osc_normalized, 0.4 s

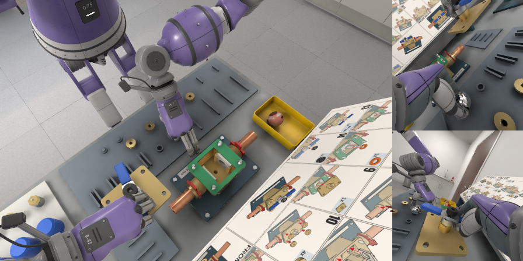R 519 -184 143, -7 46 -89, 25 87 43, 0, tips 16 45 121, 24 51 124, 5 41 118, -11 43 56. L 399 -14 30, 2 5 -100, -97 26 0, 55, tips 15 -6 124, 18 -47 124, 4 -106 125, -12 -107 122. Base. Camera 655 -160 605, -37 30 -88, 66 75 -2

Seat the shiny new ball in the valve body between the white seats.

[0.000, 0.000, 0.000, 0.000, 0.000, 0.000, 1.00, 0.000, 0.000, 0.000, 0.000, 0.000, 0.000, 0.000, 0.000, 0.000, 0.000, 0.000, 0.000, 0.000, 0.000, 0.000, 0.000, 0.000, 0.000, 0.27, -0.001, -0.061, -0.006, 0.000, 0.000, 0.000, 0.000, 0.000, 0.000, 0.000, 0.000, 0.000, 0.000, 0.000, 0.000]
